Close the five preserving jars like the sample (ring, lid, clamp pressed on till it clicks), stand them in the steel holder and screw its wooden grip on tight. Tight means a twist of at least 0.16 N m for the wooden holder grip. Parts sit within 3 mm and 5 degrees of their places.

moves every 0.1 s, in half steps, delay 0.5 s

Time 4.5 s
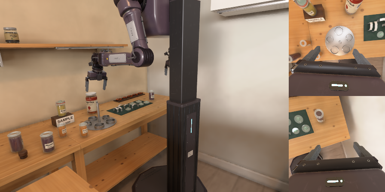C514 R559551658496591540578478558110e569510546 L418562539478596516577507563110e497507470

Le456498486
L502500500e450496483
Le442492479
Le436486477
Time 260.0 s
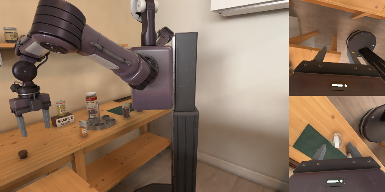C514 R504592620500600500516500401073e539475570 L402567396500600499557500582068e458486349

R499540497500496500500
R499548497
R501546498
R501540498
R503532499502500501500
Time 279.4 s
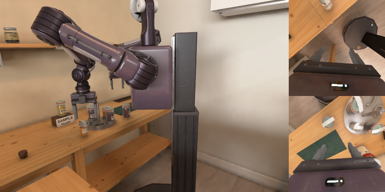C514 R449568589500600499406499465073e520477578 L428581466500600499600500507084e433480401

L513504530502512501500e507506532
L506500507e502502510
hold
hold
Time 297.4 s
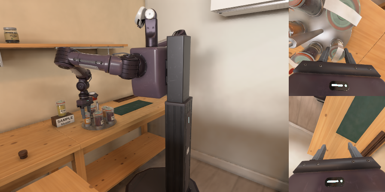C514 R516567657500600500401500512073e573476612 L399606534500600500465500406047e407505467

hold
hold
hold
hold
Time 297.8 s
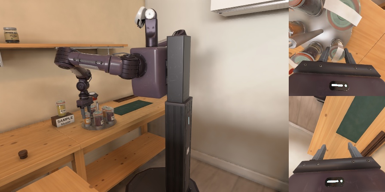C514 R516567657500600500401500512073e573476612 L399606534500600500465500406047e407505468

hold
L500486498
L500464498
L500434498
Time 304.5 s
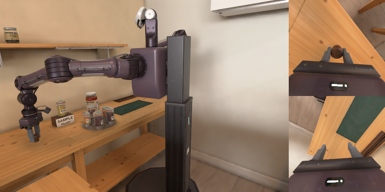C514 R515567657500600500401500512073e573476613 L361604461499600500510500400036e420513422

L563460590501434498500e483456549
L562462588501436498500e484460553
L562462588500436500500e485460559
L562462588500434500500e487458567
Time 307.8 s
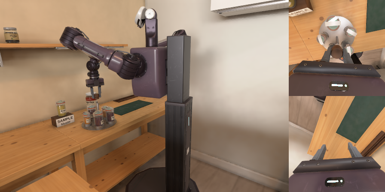C514 R515567657500600500401500512073e573476613 L416578545500600501585499553036e415484473

L499504494
hold
hold
L501504496500522500500e506492509
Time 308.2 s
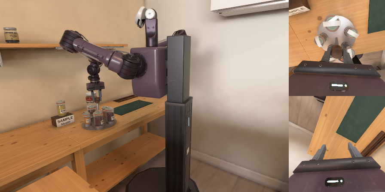C514 R516567657500600500401500512073e573476613 L416582545500600501585500553036e414486474

L501504496500548500500
L501504496500570498500
L501504496500586500500e511484514
L501504496500598500500
L501504496500604498500
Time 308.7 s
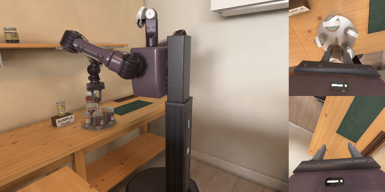C514 R516567657500600500401500512073e573476613 L416582545500600501588500548036e414485475

L501504496500606498500e516478517
L501504496500606498500
L501504496500606498500
L501504496500606498500e510492514
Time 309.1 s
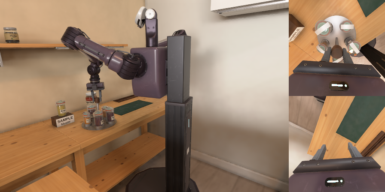C514 R516567657500600500401500512073e573476613 L416582545500600501599500488036e417482476

L501504498500606498500
L501504498500608498500e503500512
L501504498498608499500e500504510
L501504498498606499500e498506509
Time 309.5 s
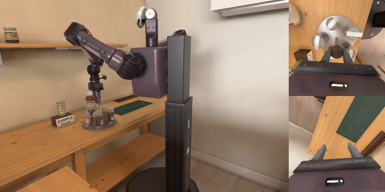C514 R516567657500600500401500512073e573476613 L416582545500600500561500421036e420477478

L501504498498606499500
L501504498498606499500e500502510
L501504498500606498500
L501504498498608499500e502502508
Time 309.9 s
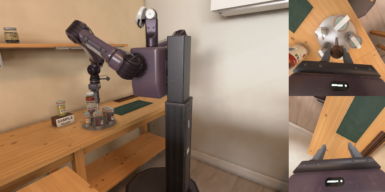C514 R516567657500600500401500512073e573476613 L416582545500600499486499401036e421475479

L501504498498608500500e498508507
L501504498500606498500
L501504498500606498500e499500506
L503504497500608500500e497504505
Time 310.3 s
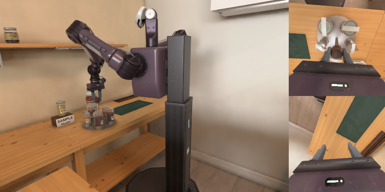C514 R516567657500600500401500512073e573476613 L416582545500600499420499440036e422475479

L503504497500608498500e494508501
L503504497500606498500
L503504497500606498500e499504502
L503504497500608498500
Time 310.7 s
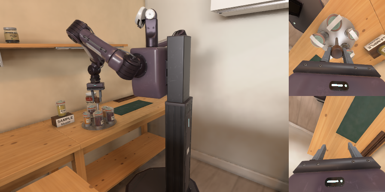C514 R516567657500600500401500512073e573476613 L416582545499600499401499516036e422475480

L503504495500602498500
L503504495500594498500
L503504495500578498500
L503504495498558499500
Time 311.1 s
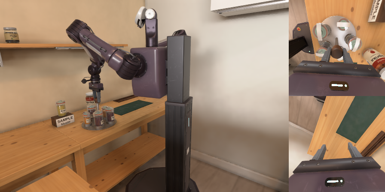C514 R516567657500600500401500512073e573476613 L416582545498600500443499582036e422475479

L503504495498534499500
hold
hold
L503504495498500499520
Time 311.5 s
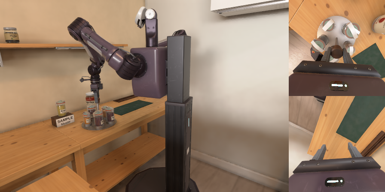C514 R516567657500600500401500512073e573476613 L416582545499600501508499600036e425471480

hold
hold
hold
hold
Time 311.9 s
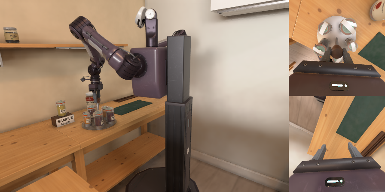C514 R516567657500600500401500512073e573476613 L416582545499600501522499598036e425471480

hold
L501498498500498500500
L500498498500478500500
L500500498500456500500
L500500498500434502500
L501498498500416502500
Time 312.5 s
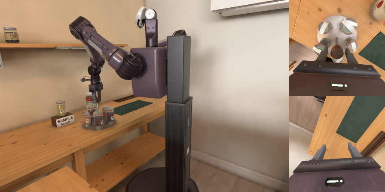C514 R515567657500600500401500512073e573476612 L416583545499600500522500598056e425471481

L501498498500404502500
L500498498500398500500
L501500498498396500500
L501500498499396502500
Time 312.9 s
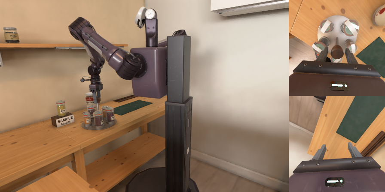C514 R516567657500600500401500512073e573476612 L416583545499600500499500600056e423473480

L500500498500396502500
L500498498500396502500e487520499
L501498498498396500500
L501498498498398500500
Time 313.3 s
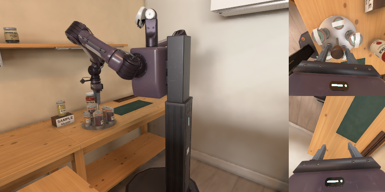C514 R516567657500600500401500512073e573476612 L416583545499600499432500573056e419479479

L501500498500396502500
L501500498500396502500
L501500498499396502500e492520500
L501500498498396500500e499506502
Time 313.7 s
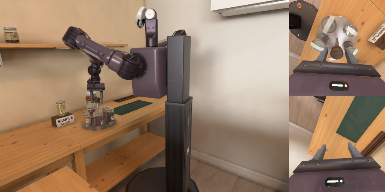C514 R515567657500600500401500512073e573476613 L416583545500600498400500503056e416483478

L501498498500396500500e500500502
L500498498500396502500
L501500498499396502500e498502500
L499500496498396500500
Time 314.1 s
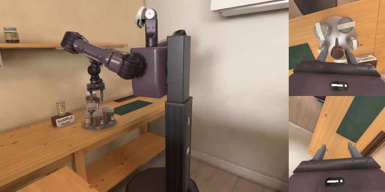C514 R515567657500600500401500512073e573476612 L416583545501600498428499431056e413489476

L500498498498396500500e498506499
L501500498500396502500e502498500
L501498498500396502500
L501498496498396500500e498504499
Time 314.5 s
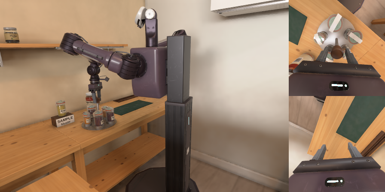C514 R516567657500600500401500512073e573476613 L416583545502600498498499400056e413489476

L501500496498396500500e500498502
L501498498500396502500
L501498498500396502500e502496501
L501500498500398500500
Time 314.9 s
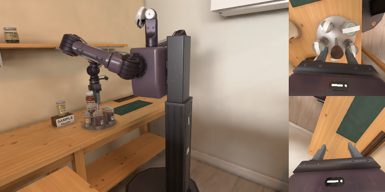C514 R515567657500600500401500512073e573476612 L416583545502600500570498428056e412491474

L501498498498402500500e497510503
L500500498498408500500
L500500500500424500500e501496506
L501498498500442500471
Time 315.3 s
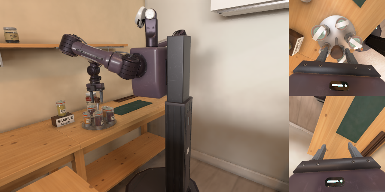C514 R516567657500600500401500512073e573476613 L416583545501600501600499500056e412490474

L501496496500470502500e503494503
L501500496500490500500
L501500498
hold
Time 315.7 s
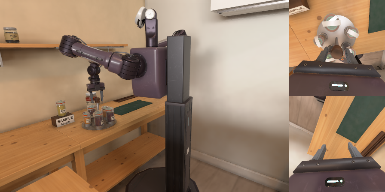C514 R515567657500600500401500512073e573476612 L416583545500600500576499565056e412491474

hold
L501500498502504500500
L501500498502524500500
L501500498500548500500
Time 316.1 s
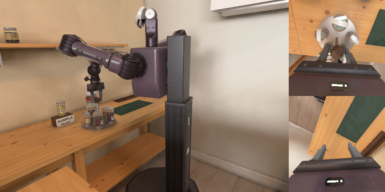C514 R516567657500600500401500512073e573476613 L416583545500600500561500579038e412491474

L501500498502572500500e508484506
L501500498501590498500
L501500498501600498500
L501500498501606498500e512478507
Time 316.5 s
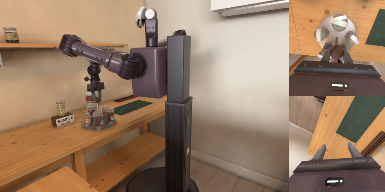C514 R516567657500600500401500512073e573476613 L416583545500600501564500577037e412490474

L501500498501610498500
L501500498501610496500
L501500498501610496500e515476513
L501500498501610496500
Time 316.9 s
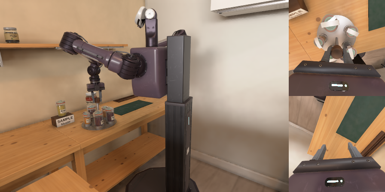C514 R516567657500600500401500512073e573476613 L416583545500600500596500529037e414487475

L501500498499610496500
L503500497499610496500e521476520
L503500497499610496500e512488518
L503500497497610497500
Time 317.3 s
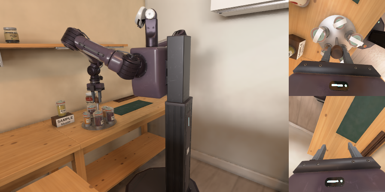C514 R516567657500600500401500512073e573476613 L416583545500600500586500449037e417481477

L503500497497610497500e503500514
L503500497500610498500e503502512
L503500497500610498500e500502510
L503500497500610498500e498504509
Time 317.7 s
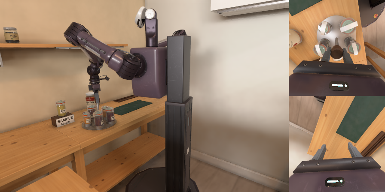C514 R515567657500600500401500512073e573476613 L416583545501600500520499402037e421476479

L503500497500612498500e501502506
L503500497500612498500e501502506
L503500497501610498500
L503500495501610498500e498502500
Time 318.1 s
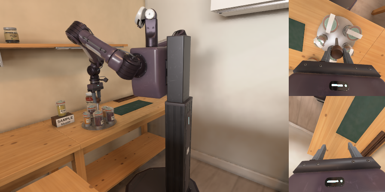C514 R515567657500600500401500512073e573476612 L416583545501600498441499419037e421476480

L503500495501610498500e496506499
L503500495501610496500e495506497
L503500495499610496500e498502500
L503500495499610496500e498504500
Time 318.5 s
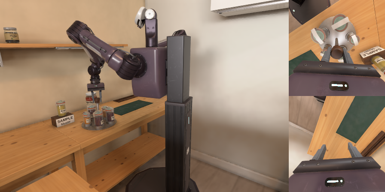C514 R515567657500600500401500512073e573476612 L416583545499600498400499491037e422475481

L503500495499604496500
L501500496500596498500
L501500496500580498500
L501500496500560498500
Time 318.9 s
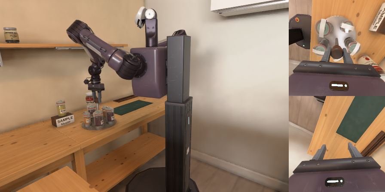C514 R516567657500600500401500512073e573476612 L416583545498600499426499567037e422475480

L501500496500534498500
hold
hold
L501500496498500500519
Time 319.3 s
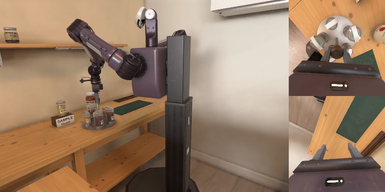C514 R516567657500600500401500512073e573476612 L416583545499600501493499600037e424472480

hold
hold
hold
hold
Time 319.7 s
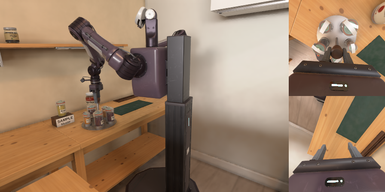C514 R516567657500600500401500512073e573476612 L416583545499600501514499599037e425472480

hold
L502498500500496500500
L500498498500476500500
L500498498500452500500
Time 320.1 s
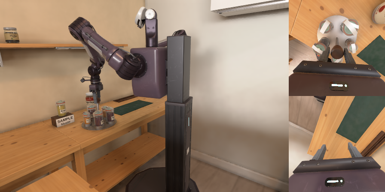C514 R515567657500600500401500512073e573476612 L416584545499600500514500599056e425472481

L500498498500428502500
L501500498500412502500
L501500498500400502500
L501498498500392500500
